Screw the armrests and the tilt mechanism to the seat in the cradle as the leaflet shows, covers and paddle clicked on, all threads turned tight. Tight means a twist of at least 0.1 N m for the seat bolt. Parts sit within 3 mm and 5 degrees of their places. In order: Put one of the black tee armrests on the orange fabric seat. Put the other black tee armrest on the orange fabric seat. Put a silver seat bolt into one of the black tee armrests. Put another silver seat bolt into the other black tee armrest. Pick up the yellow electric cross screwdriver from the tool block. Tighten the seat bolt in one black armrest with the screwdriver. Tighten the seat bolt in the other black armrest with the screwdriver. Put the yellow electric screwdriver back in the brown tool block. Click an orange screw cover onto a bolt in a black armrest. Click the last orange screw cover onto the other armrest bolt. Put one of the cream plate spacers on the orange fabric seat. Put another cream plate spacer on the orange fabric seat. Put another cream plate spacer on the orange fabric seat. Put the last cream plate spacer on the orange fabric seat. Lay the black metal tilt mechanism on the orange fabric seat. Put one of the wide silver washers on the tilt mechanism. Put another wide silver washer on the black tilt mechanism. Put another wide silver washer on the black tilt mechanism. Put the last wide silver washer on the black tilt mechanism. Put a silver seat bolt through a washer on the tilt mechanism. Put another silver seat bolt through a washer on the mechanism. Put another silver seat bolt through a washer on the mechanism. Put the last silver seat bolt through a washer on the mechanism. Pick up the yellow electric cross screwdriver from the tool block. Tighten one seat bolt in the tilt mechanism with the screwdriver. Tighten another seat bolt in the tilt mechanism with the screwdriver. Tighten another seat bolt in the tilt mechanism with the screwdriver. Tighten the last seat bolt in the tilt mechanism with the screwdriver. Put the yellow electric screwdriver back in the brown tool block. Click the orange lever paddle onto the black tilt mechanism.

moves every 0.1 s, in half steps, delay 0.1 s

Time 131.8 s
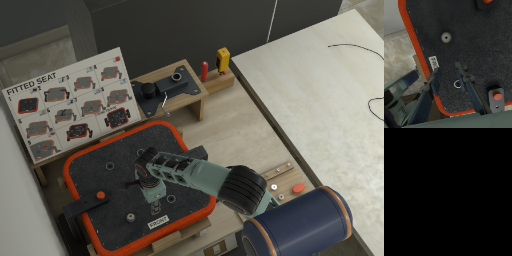C557 R486887424499600500453500588036e542767380

R604496529
R602500528
R604504529
R602508528
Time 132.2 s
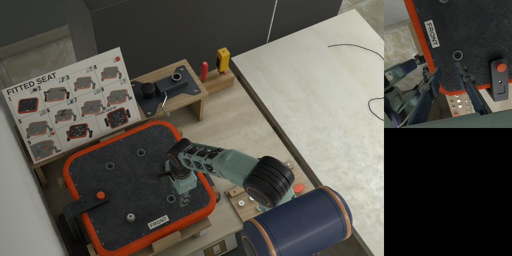C557 R509886431499600500453500588036e556761382

R602512528
R602518528
R602524528
R598528526
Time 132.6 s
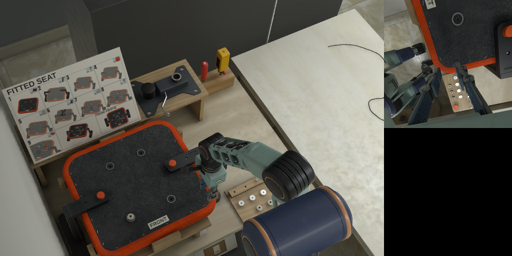C557 R531889437499600500453500588036e566759385

R596534525
R596542525
R592550526
R586556525
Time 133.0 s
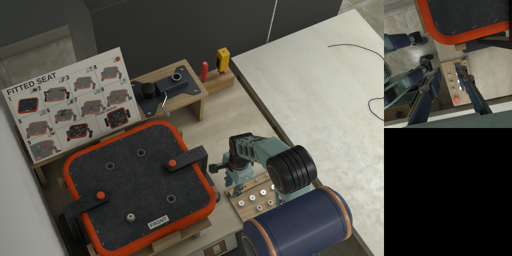C557 R552897443499600499453500588036e567759390

R580564522
R574574521
R565584517
R555590515
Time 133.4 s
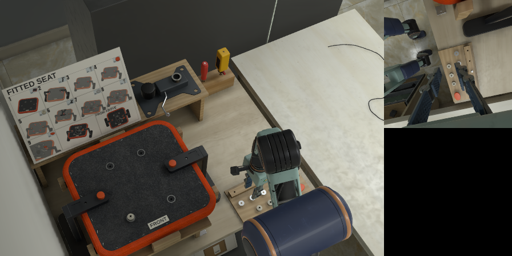C557 R570911448500600499453500588036e562765406

R543594511
R532596508
R520590505
R510578502
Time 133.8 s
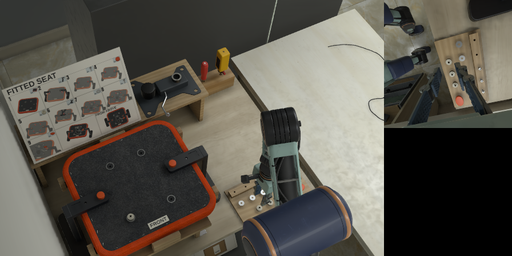C557 R580932451500600499453501588036e569777431

R504556502
R500538500
R497516501
hold
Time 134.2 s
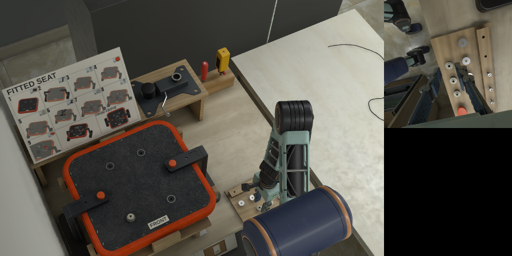C557 R581945451501600500453501588036e581788444

R500500500
hold
R500502500
R503516504
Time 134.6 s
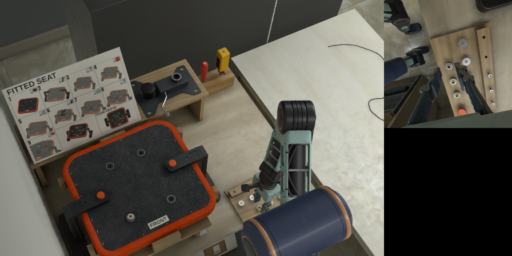C557 R581946451500600500453500588036e583788444

R506532505
R506534505
R502528501
R500520500
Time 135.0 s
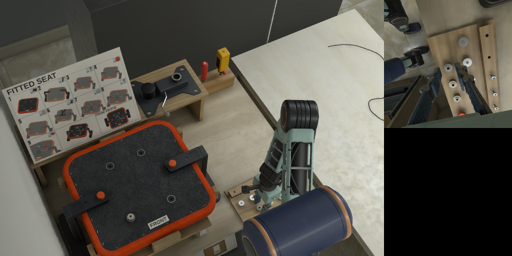C557 R582951452500600500453500588036e586794448

R500512500
R500504500
hold
hold
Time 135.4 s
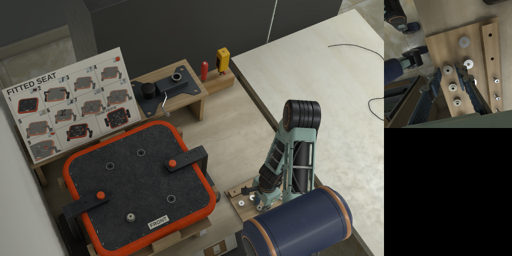C557 R582954452500600500453500588036e589797450

R500500500500500500476
hold
hold
hold
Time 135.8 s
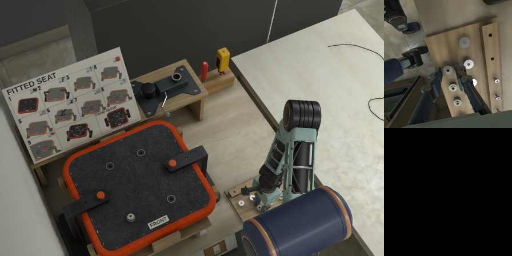C557 R582954452500600500453500588026e589797450

hold
hold
hold
hold
R500482500
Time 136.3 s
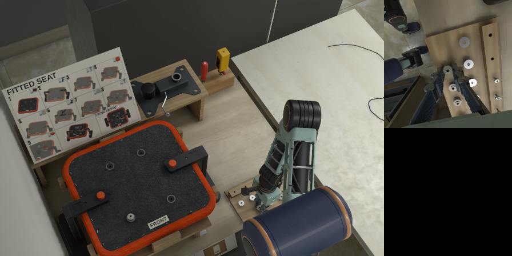C557 R582954452500600500453500588021e589797450

R497462501
R493436501
R488416503
R479404503
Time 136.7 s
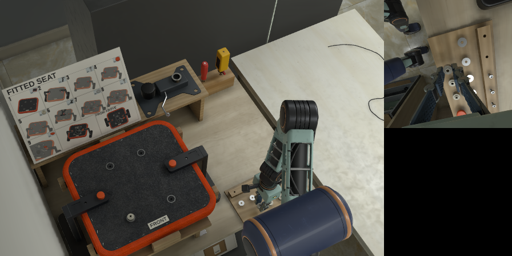C557 R581946452500600500453500588021e583789444

R464400505
R453404507
R446410508
R437416508
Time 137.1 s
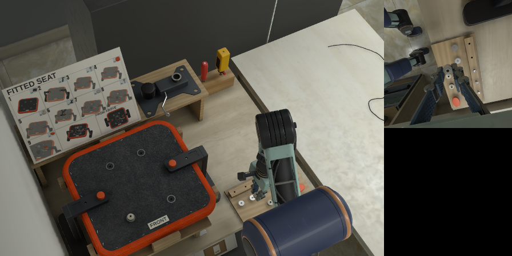C557 R574924453500600501453499588021e562773423

R429422511
R422426512
R417432512
R413440512
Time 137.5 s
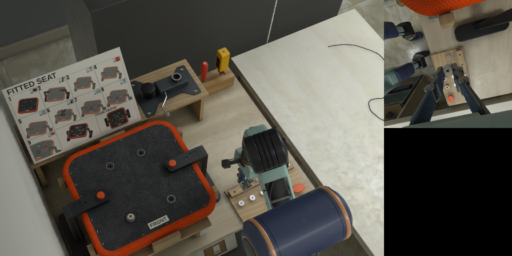C557 R559907455500600500453500588021e555766404

R410444513
R405448515
R403454514e471508477
R401460513
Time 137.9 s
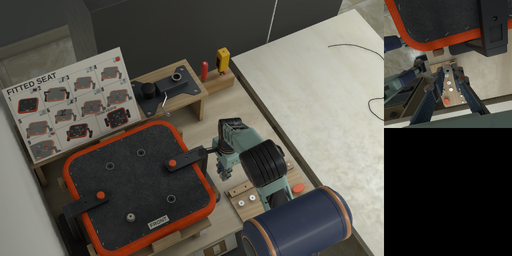C557 R540894457500600500453500588021e552765395

R399464512
R397468513
R396472515
R398476514
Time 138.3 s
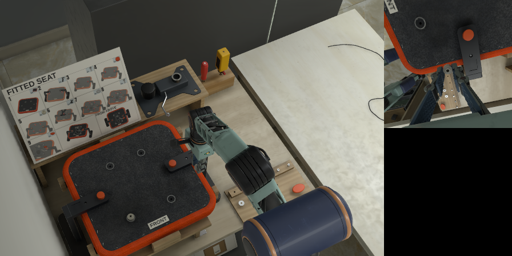C557 R518886460501600500453500588021e544768392

R397480511
R395484512
R397490513
R396492515
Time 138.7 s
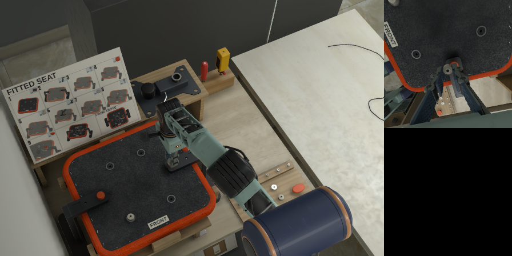C557 R495881463501600500453501588021e533775394

R394496514
R394504514
R394512514
R397522513
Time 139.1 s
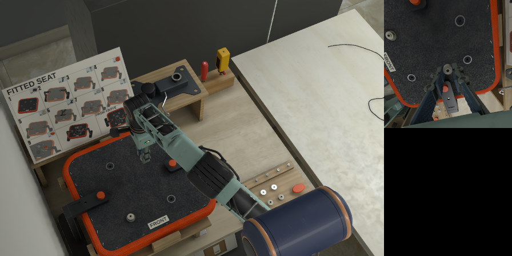C557 R472880465501600500453501588021e522787399

R405532513
R424546511
R446554508
R471548504
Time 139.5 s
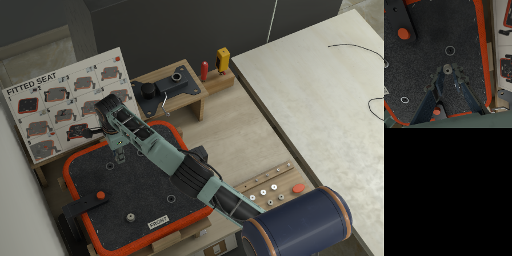C557 R451887468501600500453501589021e512804407

R489534504
R499518502
R500506500
hold
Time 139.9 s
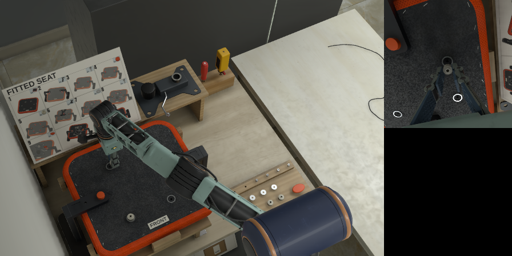C557 R447895468500600500454500589021e509810409

hold
R490502498
R480506495
R485510495
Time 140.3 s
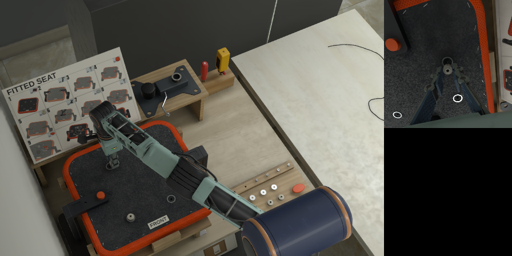C557 R446895468500600500454500589021e509810409

R492510498
R498508499
R500510500
R500512500
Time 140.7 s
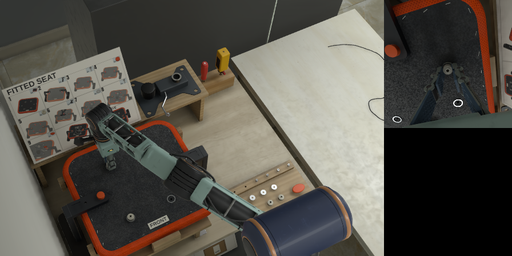C557 R444897467500600500454500589021e508813410

R500510500
hold
hold
hold
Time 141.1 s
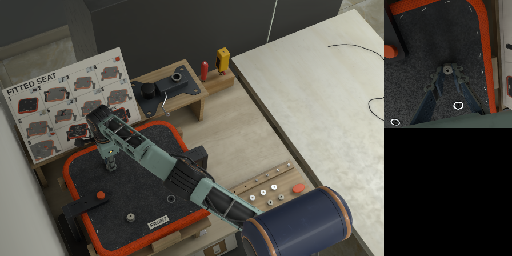C557 R444899467500600500454500589021e508814410

R500500500500500500515
hold
hold
hold
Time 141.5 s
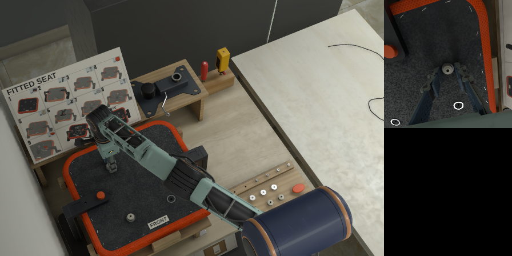C557 R444899467500600500454500589036e508814409

hold
hold
R504476500
R513452500
R538440498e516446475
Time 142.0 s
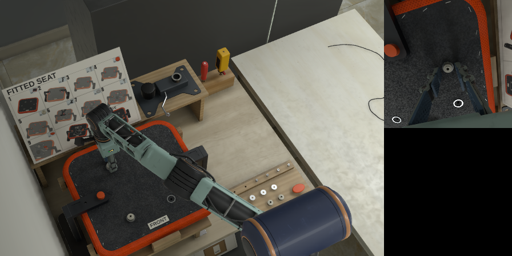C557 R445896467500600500454500589036e508813409

R564444495
R587456494
R600470494
R605484492
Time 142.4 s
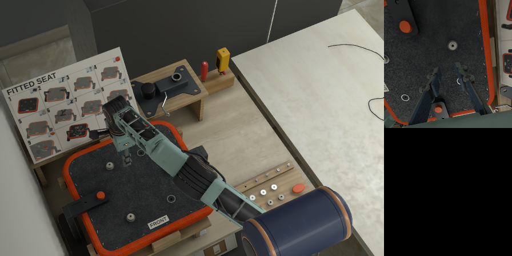C557 R460885466499600500454500589036e514797403

R607490493
R610496492
R607502493
R607506493
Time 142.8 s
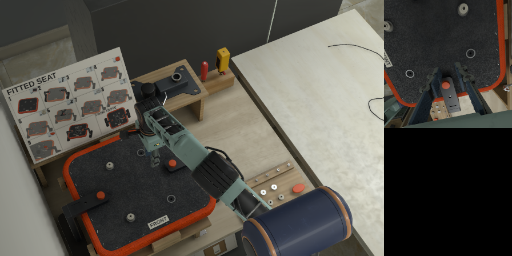C557 R484884465499600500453499588036e526782397

R607508493
R608512491
R605516492
R605518492
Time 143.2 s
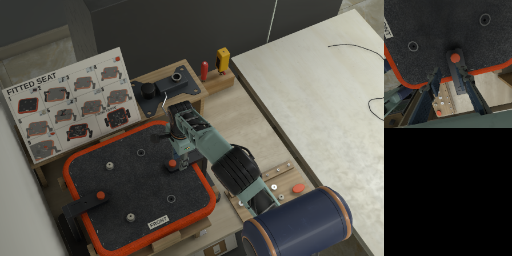C557 R507886463499600500453500588036e537772395

R605522492
R604524491e531484504
R605528494
R603532493
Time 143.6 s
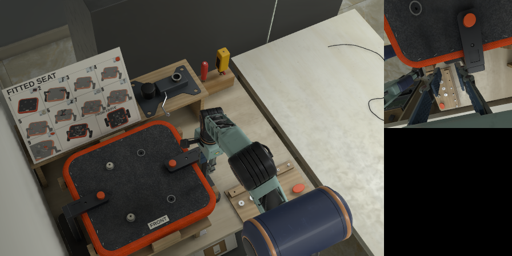C557 R531891462499600500453500588036e547767395

R603534493
R599538491
R599542491
R598546493
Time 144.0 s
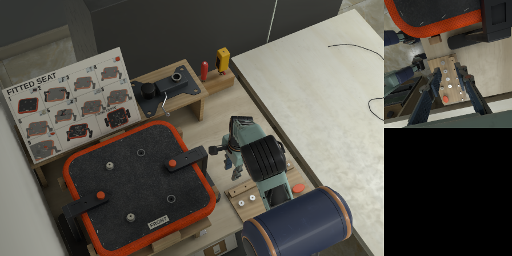C557 R553899460499600500453500588036e553765399

R596552494
R589558493
R587564493
R580570494
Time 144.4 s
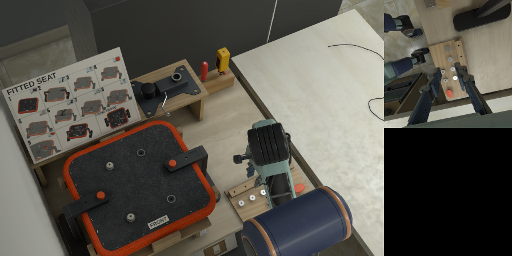C557 R573911459500600500453500588036e558768411

R574578493
R562584496
R551588495
R535586496
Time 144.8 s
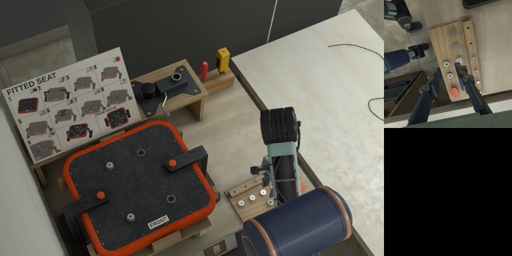C557 R588929458500600499453501588036e568776429

R519578498502502501500
R507558499
R504538502
R500518500
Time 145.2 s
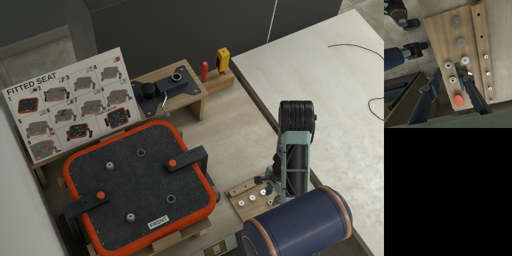C557 R592944458500600500454500589036e582788443

R498504499500500500500
hold
hold
R504516502
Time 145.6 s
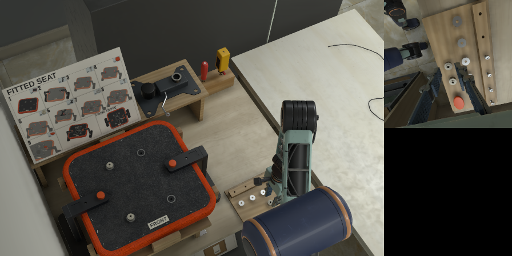C557 R592946458500600500454500589036e584789445

R505532503
R504536502
R502530501
R500520500
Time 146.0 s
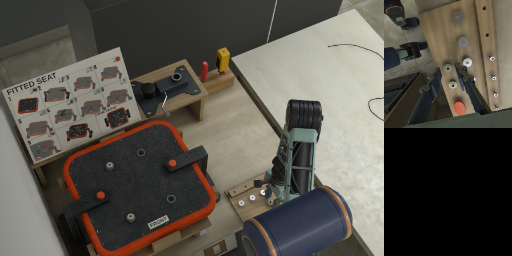C557 R593952458500600500454500589036e589794448

R500512500
hold
hold
hold
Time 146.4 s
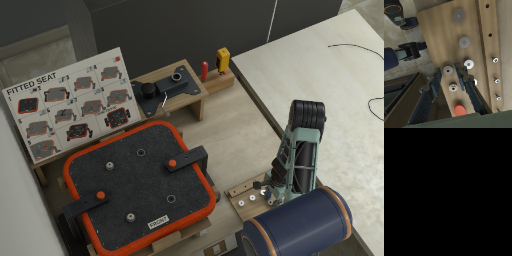C557 R593954458500600500454500589036e592797450

R500500500500500500476
hold
hold
hold
hold
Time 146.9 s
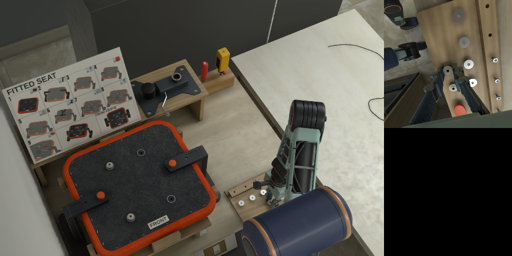C557 R593954458500600500454500589022e592797450

hold
hold
hold
R500482500
R498462499
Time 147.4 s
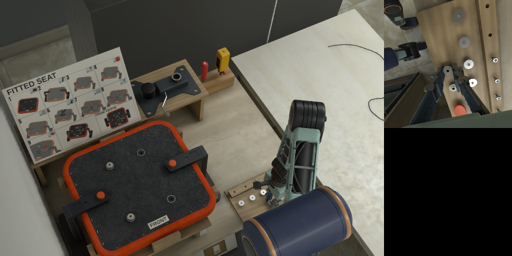C557 R593954458500600500454500589021e592797450

R494436499
R487416499
R475406497
R464404492
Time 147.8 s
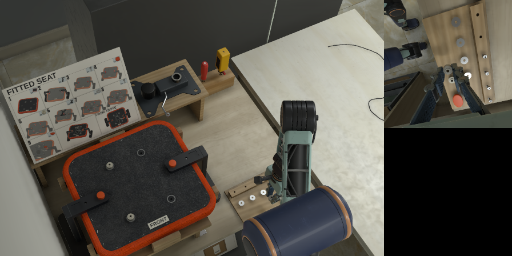C557 R592941458500600500454500589021e581785441

R452408489
R442414488
R433420486
R425424485
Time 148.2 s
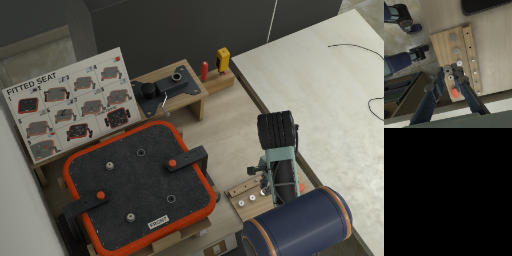C557 R582921456500600501454499589021e563772421

R420432482
R415438482
R409442482
R407450481
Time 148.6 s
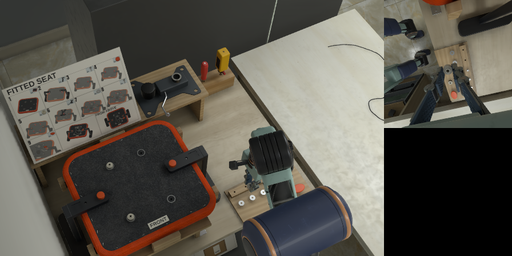C557 R565905452500600500454500589021e558764401

R405456482e494490446
R403460481
R399464479
R397468478
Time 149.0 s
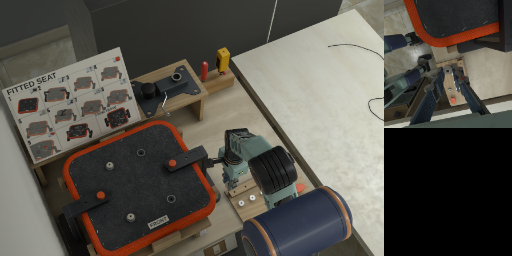C557 R544895447500600500454500589021e557762389

R399476479
R397482478
R396488477
R397498478
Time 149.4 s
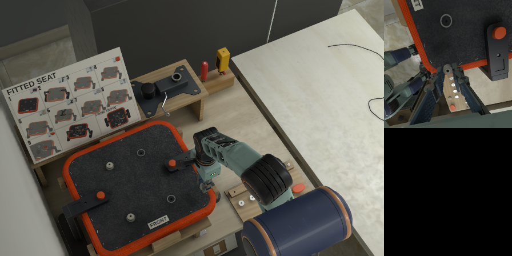C557 R522889442501600500454500589021e553763383

R415512482
R432522486
R460528492
R484530497
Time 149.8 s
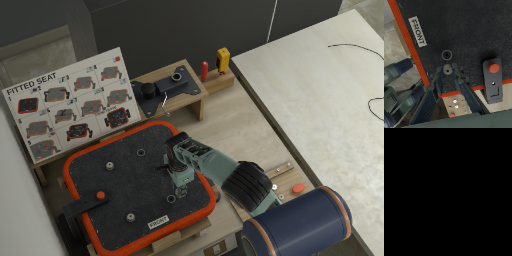C557 R503891438501600500454501589021e542767382

R497518501
hold
hold
R490502493
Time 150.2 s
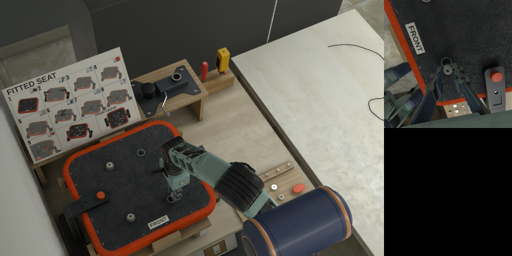C557 R501895438500600500454500589021e539769382

R483506490
R486510493
R495510497
R500510500
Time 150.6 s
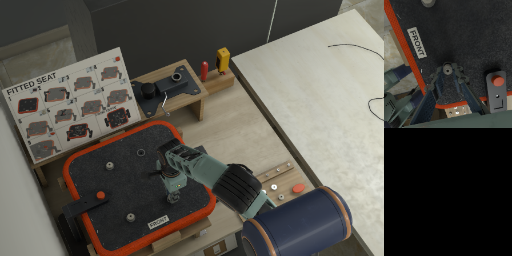C557 R499896436500600500454500589021e537770382

R502512501
R500512500
R500508500
R500504500
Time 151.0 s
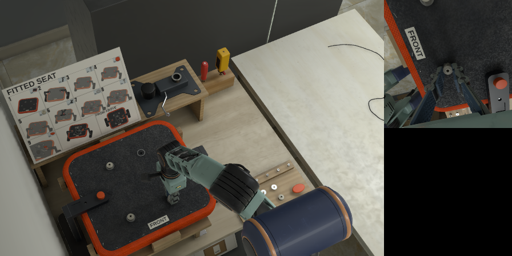C557 R499899436500600500454500589021e536771382

hold
hold
R500500500500500500515
hold
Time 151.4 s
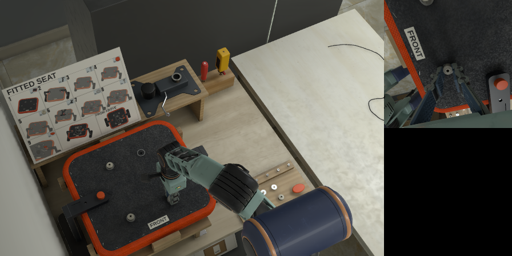C557 R499899436500600500454500589021e536771382

hold
hold
hold
hold
R504476502
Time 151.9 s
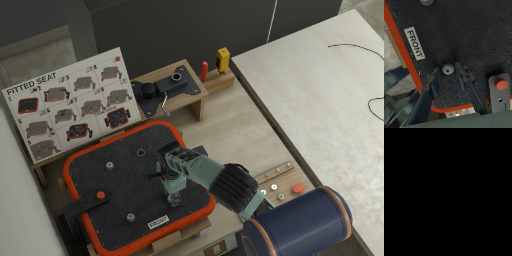C557 R499899436500600500454500589036e536771382

R512450503
R536444508
R561454516
R587474521e555474501
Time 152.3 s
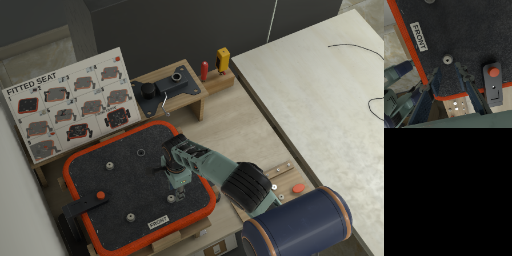C557 R504890437500600500454500589036e543767381

R603492526
R607508526
R609518527
R604526527
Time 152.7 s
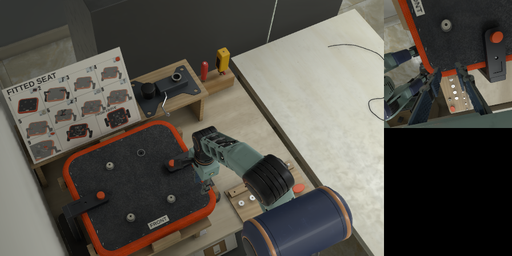C557 R526889443499600500454500589036e555762383

R604530527
R603534526
R601538525
R599542524
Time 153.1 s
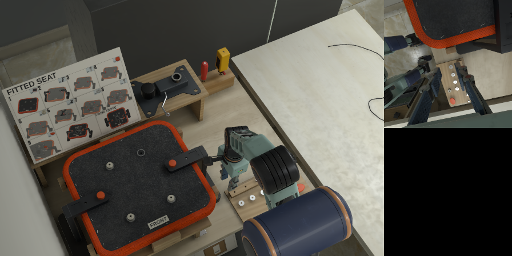C557 R549896449499600499454500589036e559761390

R599544524
R599550524
R595554523
R594556522
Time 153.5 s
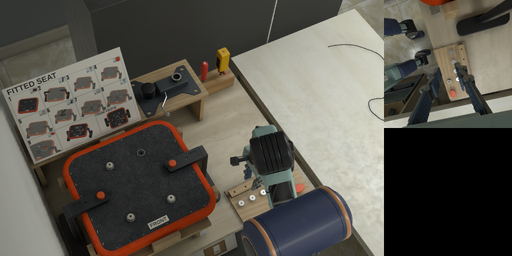C557 R570906455499600499454500589036e558765403

R589558522
R587566521
R584572519
R574578517
